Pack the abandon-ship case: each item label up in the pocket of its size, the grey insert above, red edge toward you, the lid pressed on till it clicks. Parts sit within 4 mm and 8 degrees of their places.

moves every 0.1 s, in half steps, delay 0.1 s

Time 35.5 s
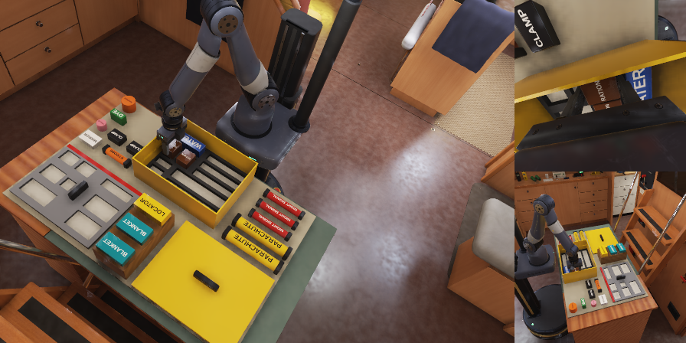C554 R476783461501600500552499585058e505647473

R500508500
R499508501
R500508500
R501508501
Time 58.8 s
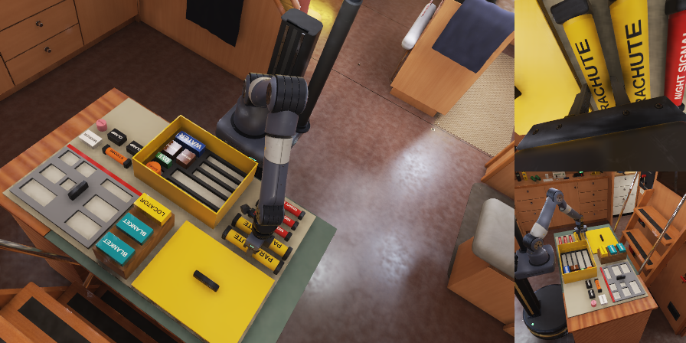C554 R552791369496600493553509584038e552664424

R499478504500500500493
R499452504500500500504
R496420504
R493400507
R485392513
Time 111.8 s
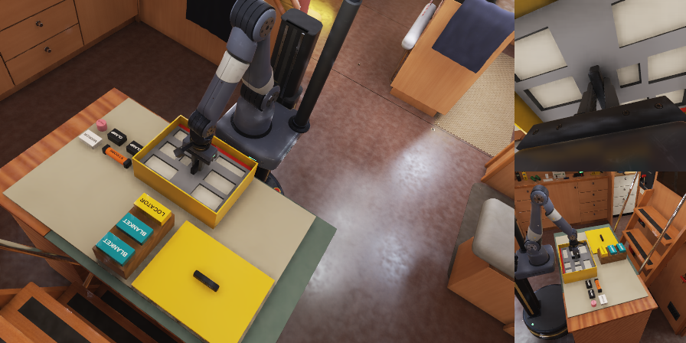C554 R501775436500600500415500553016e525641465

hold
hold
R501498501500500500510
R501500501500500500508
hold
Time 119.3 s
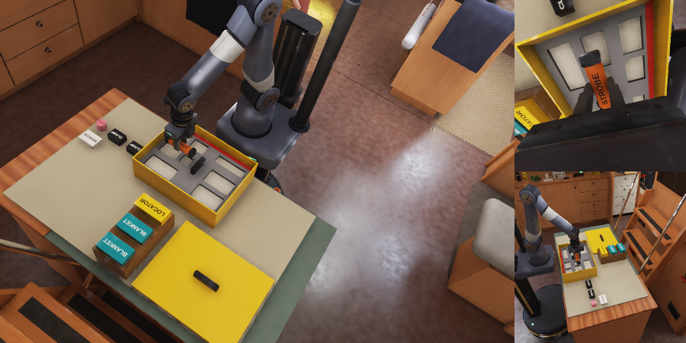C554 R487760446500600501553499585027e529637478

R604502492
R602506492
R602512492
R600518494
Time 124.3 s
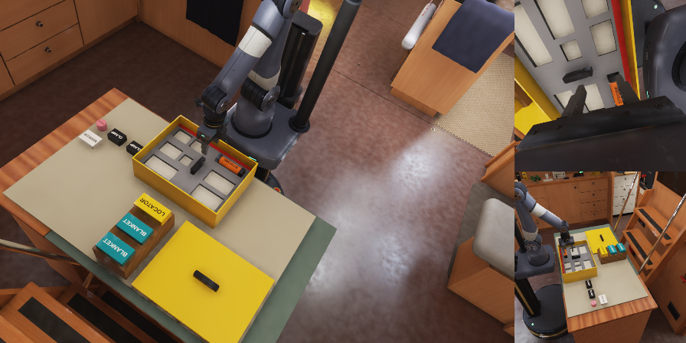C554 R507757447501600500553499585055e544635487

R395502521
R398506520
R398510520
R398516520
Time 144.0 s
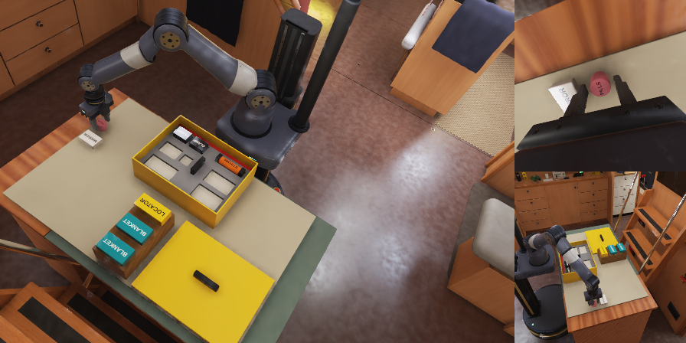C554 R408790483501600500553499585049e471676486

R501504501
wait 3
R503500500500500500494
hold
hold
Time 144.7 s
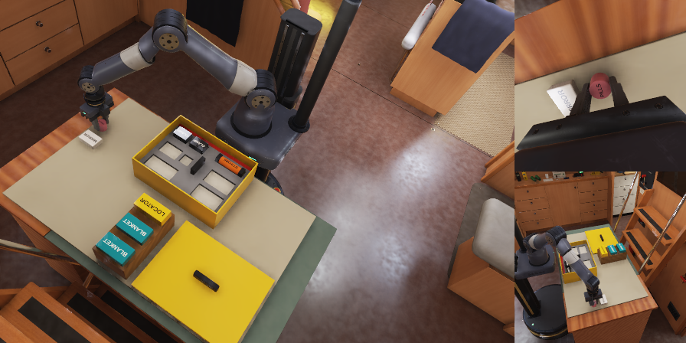C554 R408791483501600501553499585035e470677486

R503480500
R507456498
R522434490
R542422481
R561426472
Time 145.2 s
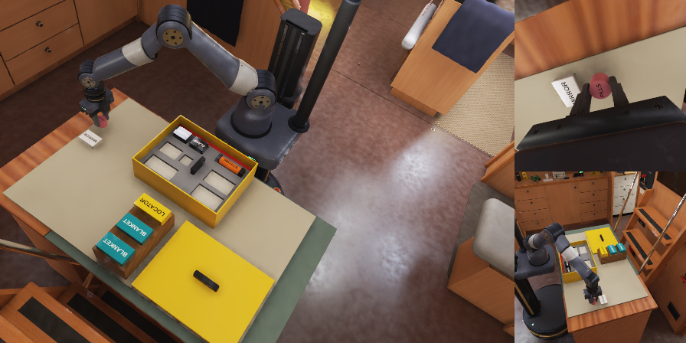C554 R410783482501600500553499585035e474671486

R575438465
R583450462
R587458460
R589464459
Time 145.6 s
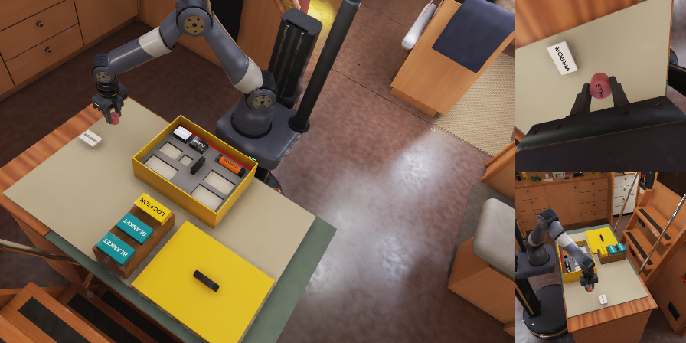C554 R425769475501600501553499585035e489656483

R591468459
R591476459
R593480457
R593484457
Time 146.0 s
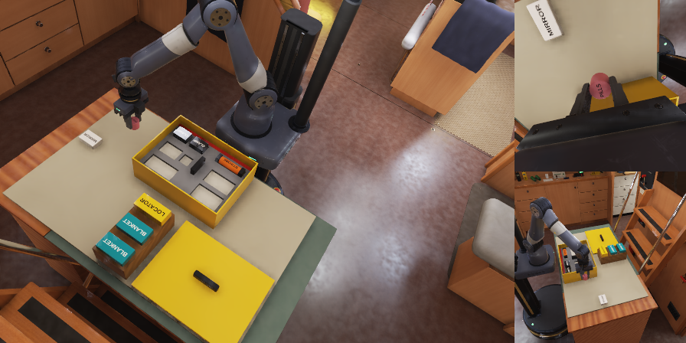C554 R445763465501600501553499585035e504646480

R593488457
R594494456
R593500457499498499500
R593508457
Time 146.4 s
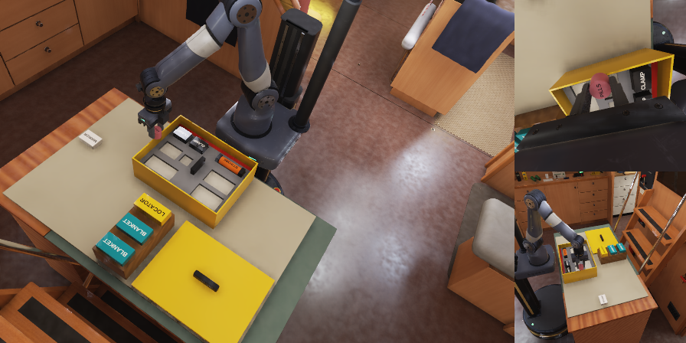C554 R465760456501600501553499585035e518640478

R590516457
R577528462
R565538470
R540540482
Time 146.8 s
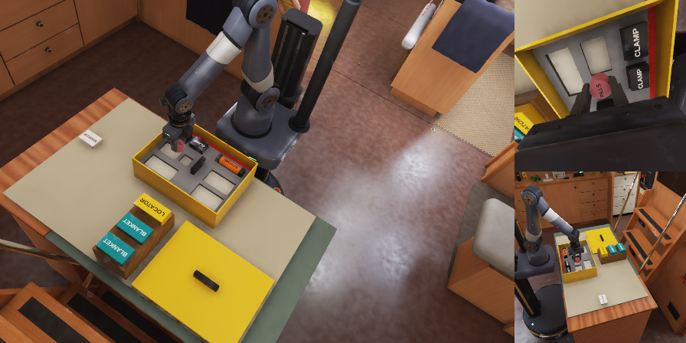C554 R485764447501600501552499585035e526638476

R518532492
R504518498
hold
hold
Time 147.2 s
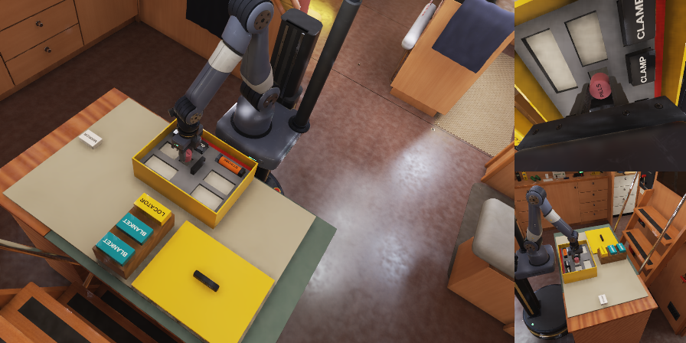C554 R490771444501600501552499585035e524640472

hold
hold
hold
R497500500
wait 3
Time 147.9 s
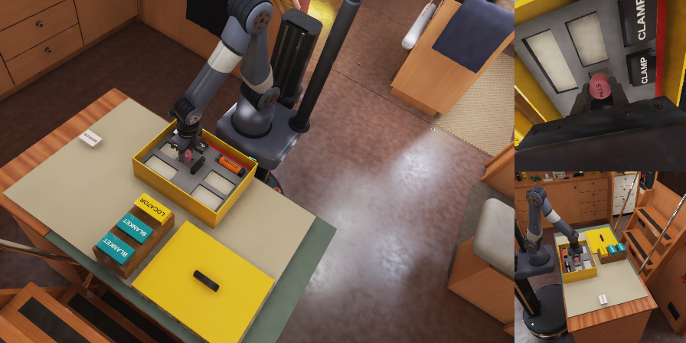C554 R490771444501600500552499585035e523640471

R500502500
R500508500
R500510500
R500510503
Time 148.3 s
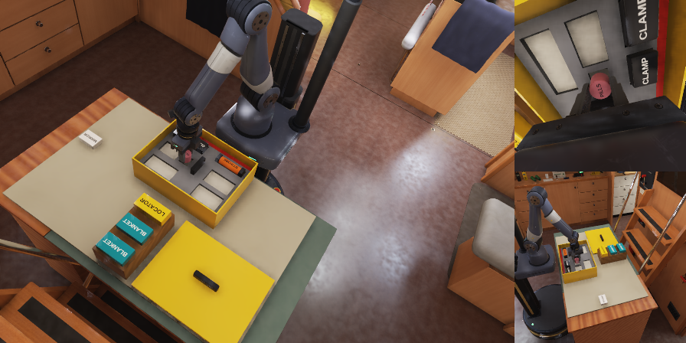C554 R490772444501600501552499585035e523640471

R500510503
R501510501
R500510500
R500510500
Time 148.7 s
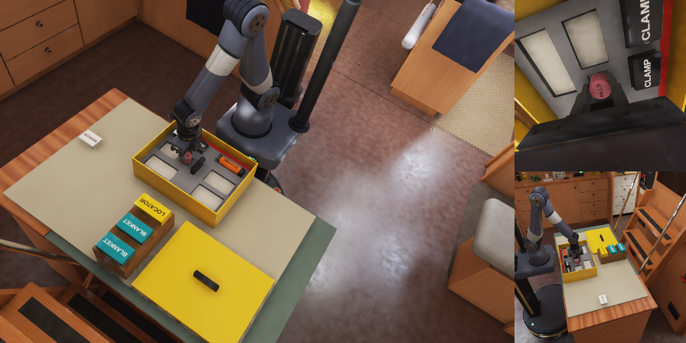C554 R490774444501600500552499585035e521641469

R500508500
hold
hold
hold
R499500501500500500510
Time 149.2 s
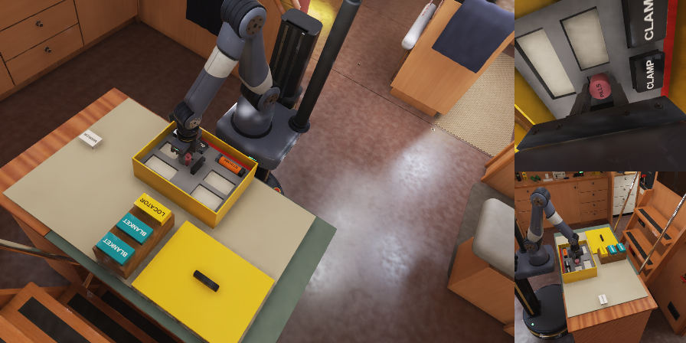C554 R490776444501600500552499585035e519642468

R499500501500500500505
hold
R501498501
hold
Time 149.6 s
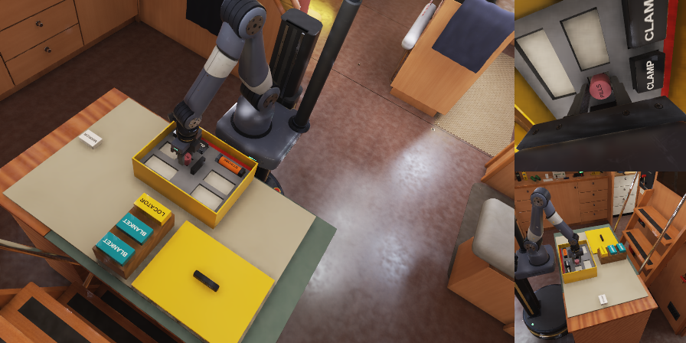C554 R490776444501600501552499585040e519642468

hold
hold
hold
R499480501
R497458503
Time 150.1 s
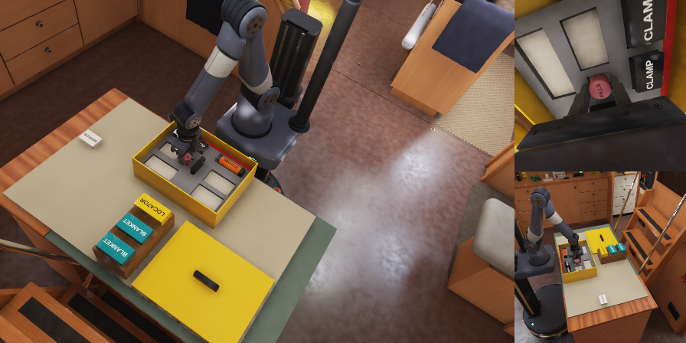C554 R490775444501600501552499585040e519642468

R487444505
R473444508
R445458513
R420476519500500500522
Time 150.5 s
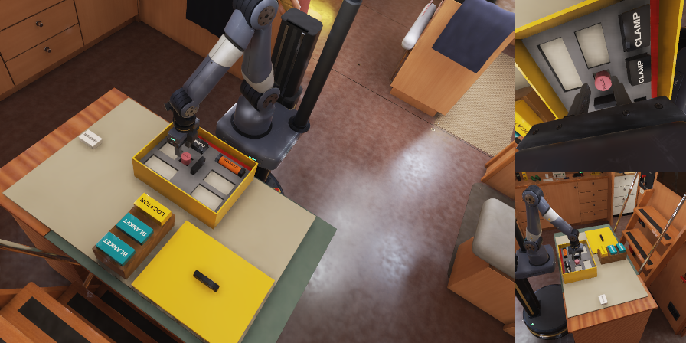C554 R487765445501600500552499585040e526638475

R405492524
R401504526
R399512525
R402516525
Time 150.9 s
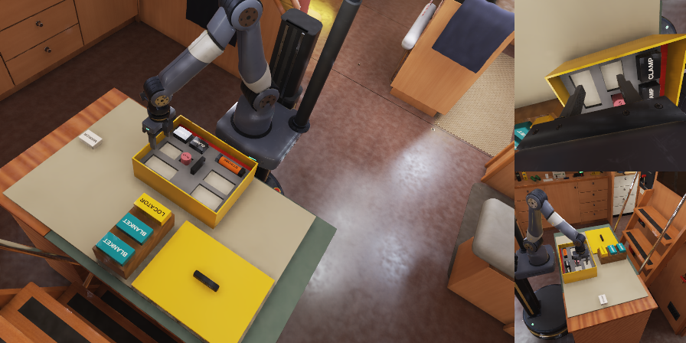C554 R464763450502600500552499585062e517641476

R401520526
R402524525
R403526523501502501500
R405528524
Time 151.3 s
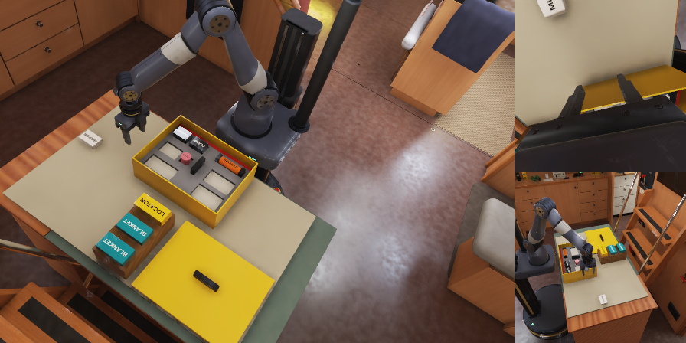C554 R442768456502600500552499585062e501649475

R405530524
R405532524
R408534521
R408538521
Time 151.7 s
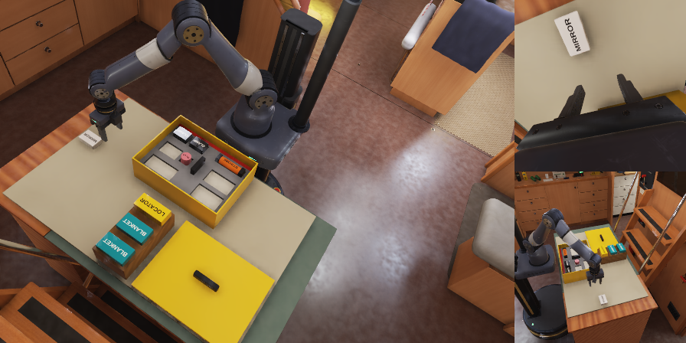C554 R421774461502600501553499585062e486660476

R416540521
R426540519
R451534512
R472526507
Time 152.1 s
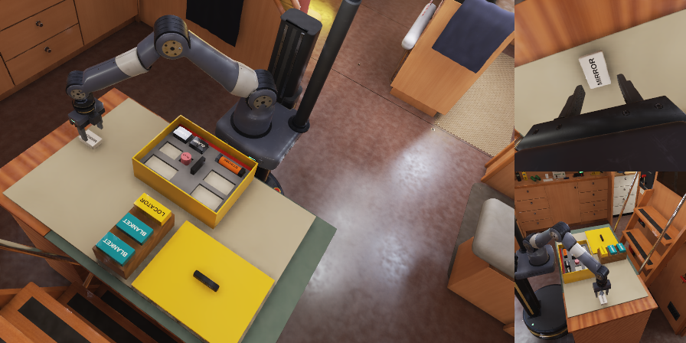C554 R405782465502600501553499585062e472675477

R492512503
hold
R503498500
hold
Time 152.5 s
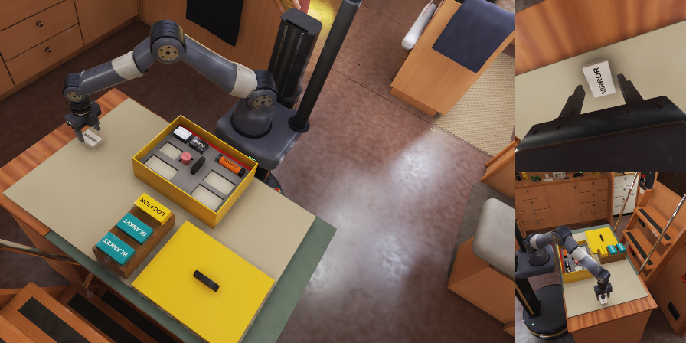C554 R401786466501600501553499585062e470680477

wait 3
R503498500
hold
R503498500
hold
hold
R501512501
R501526501
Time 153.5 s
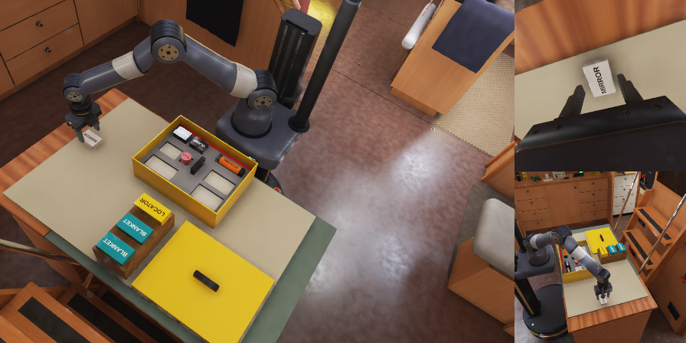C554 R401786466501600501553499585062e470680477

R503528500
R503520500499500501479
R503512500
R501504501
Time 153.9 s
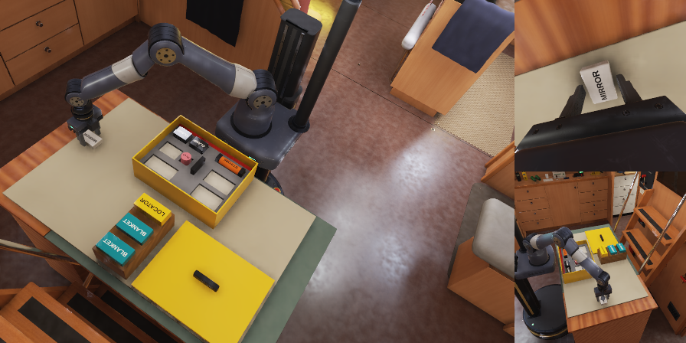C554 R402792466501600500553499585059e468682477

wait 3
R501500501500500500493
R501500501500500500504
hold
hold
R503478500
R508454500
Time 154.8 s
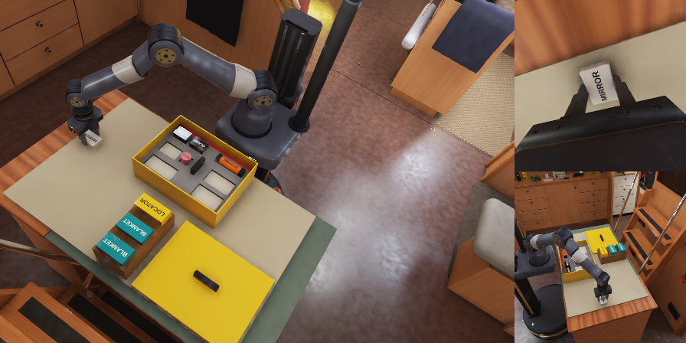C554 R402792466501600500553500585047e468683477

R528432496
R551422492
R569422490
R580430486
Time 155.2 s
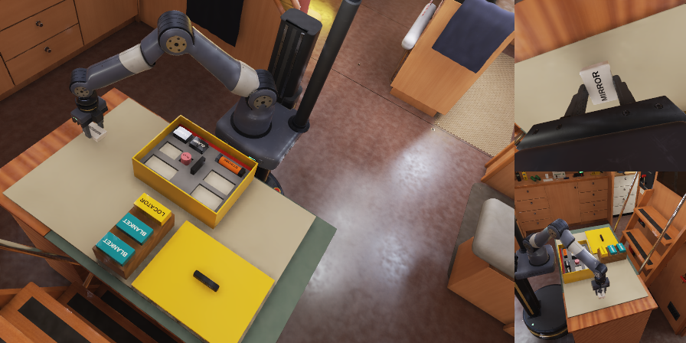C554 R407779465500600500553500585047e475672477

R587436485
R591442486
R596450484
R597456483
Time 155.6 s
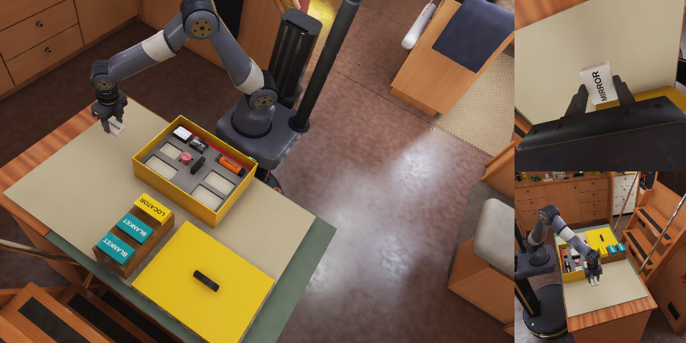C554 R428764461500600500553500585047e491655477

R600462482
R601470484
R603480482
R604490481
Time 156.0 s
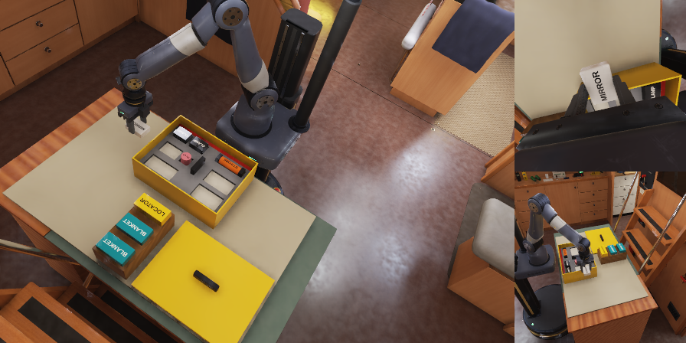C554 R450756458500600500553500585047e509644478

R600510482499498499500
R593530484
R572552487
R548564492
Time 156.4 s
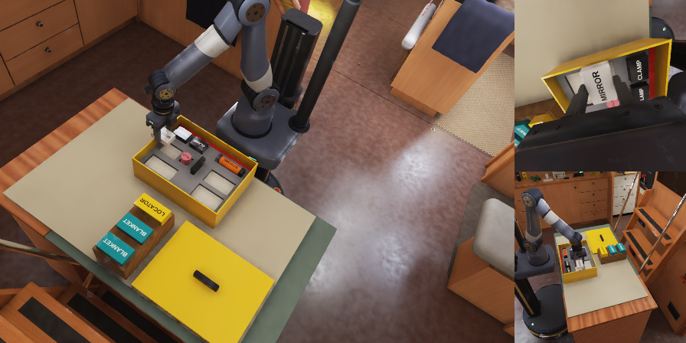C554 R471760454500600500552500585047e522639479

R524556497
R508538500
R503520500
hold
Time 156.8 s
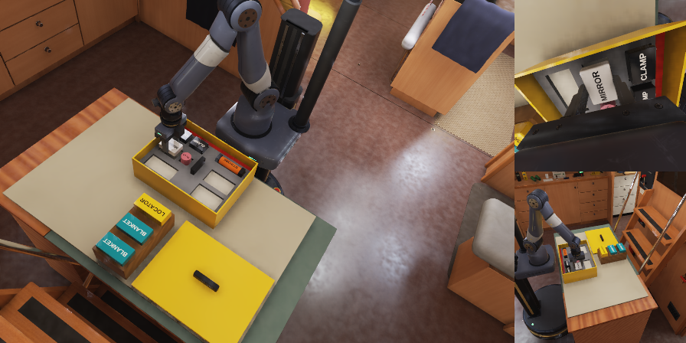C554 R476771453501600500552500585047e516642475

hold
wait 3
R496500502
hold
hold
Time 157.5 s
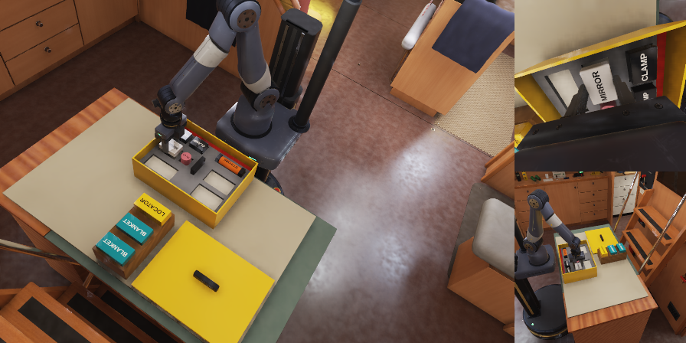C554 R475772453501600500552500585047e516642474

hold
R501502501
R503506500
R503510500
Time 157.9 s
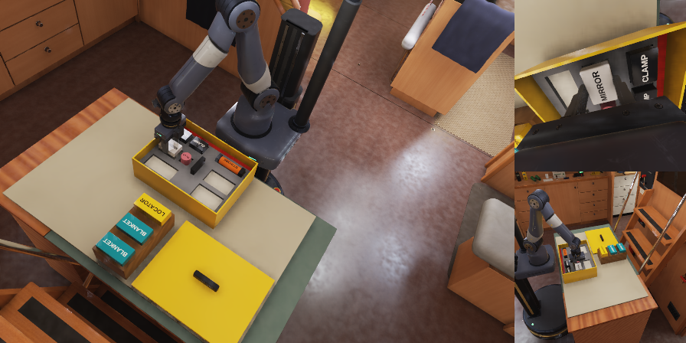C554 R475772453501600500552500585047e515642474

R500510500
R500510500
R500510500
R501510501
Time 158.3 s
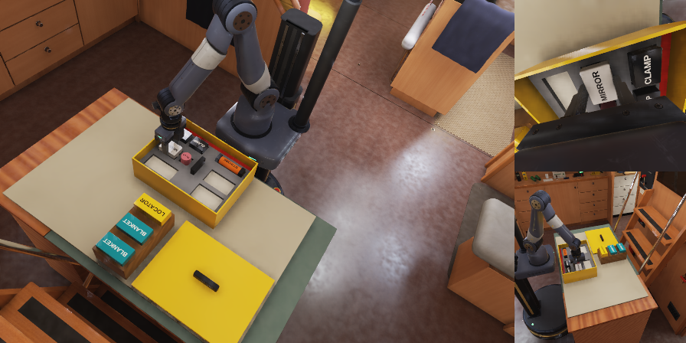C554 R476775453501600500552500585047e513643473

R501510501
R500508500
hold
hold
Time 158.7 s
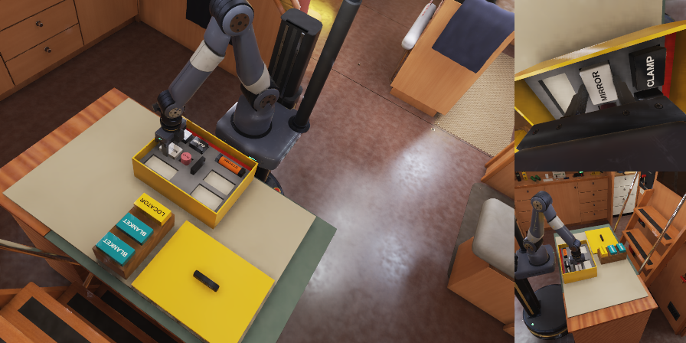C554 R476777453501600500552500585047e512644472

hold
R500500503500500500510
R500500503500500500504
hold
R500498500
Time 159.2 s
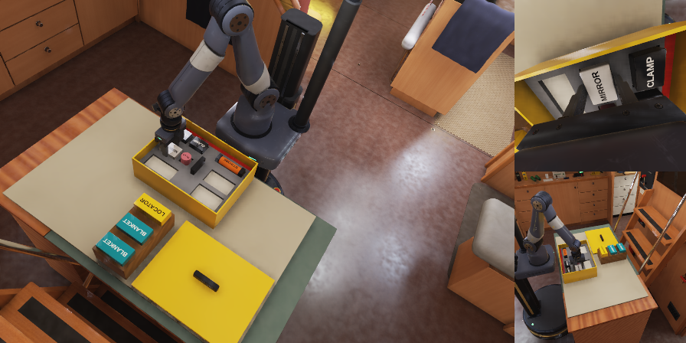C554 R476777453501600500552500585051e511644472

hold
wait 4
R500480500
R499460499500500500512
R498450482
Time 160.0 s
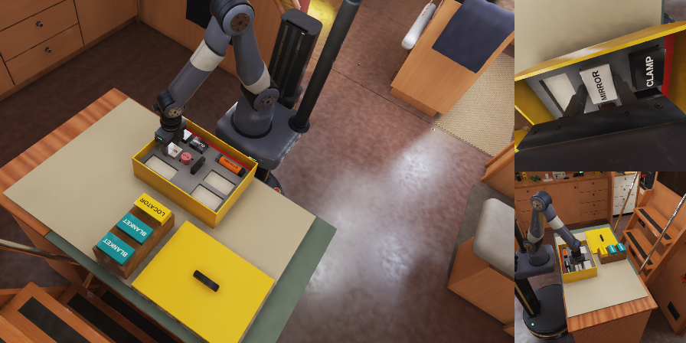C554 R475775453501600500552500585051e513643473

R496450456
R495460428
R493472410
R491482400
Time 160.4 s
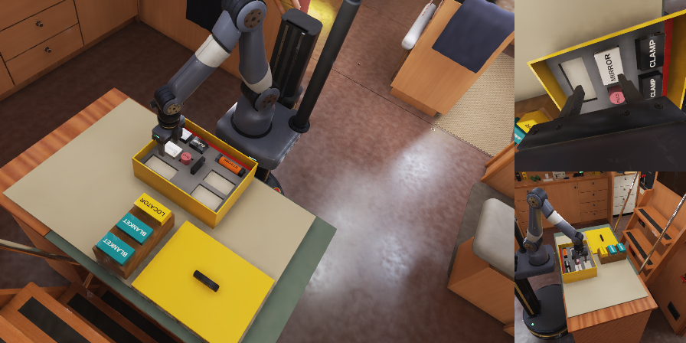C554 R474765444500600500552500585063e519641473

R491490400500502500500
R492494398
R492496396
R491498397
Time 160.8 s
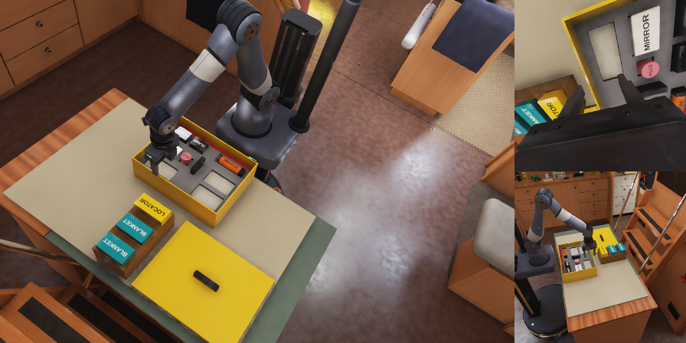C554 R472762421500600501553499585063e517645462

R491500400
R491502406
R492502414
R494504438
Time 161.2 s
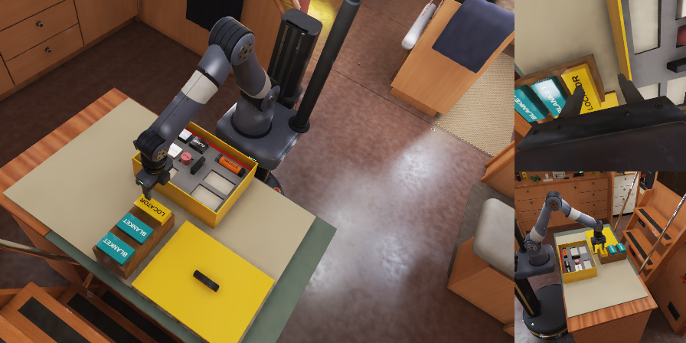C554 R470762399501600501553499585063e513652450

R495506461
R499502483
hold
R500498503
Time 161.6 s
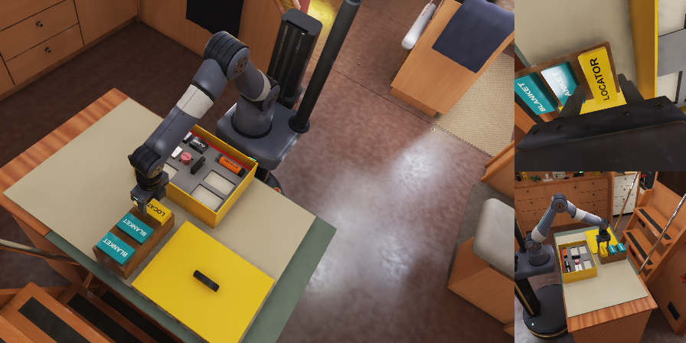C554 R469763389501600501553499585063e511657444

hold
hold
hold
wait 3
R502510504
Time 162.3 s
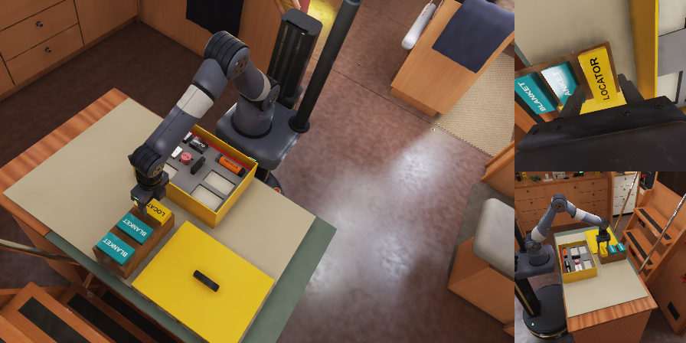C554 R469763389500600500553499585063e511657444

R503524503
R501530501
R501530501
R500524503500502500500
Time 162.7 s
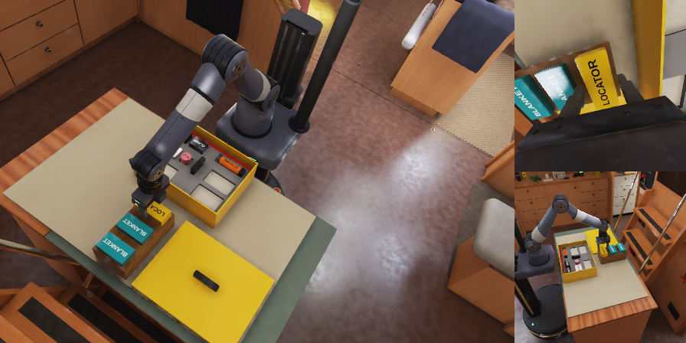C554 R469768389501600500553499585063e510658442

R499514501500502500480
R499506501500500500500
R501502501
hold
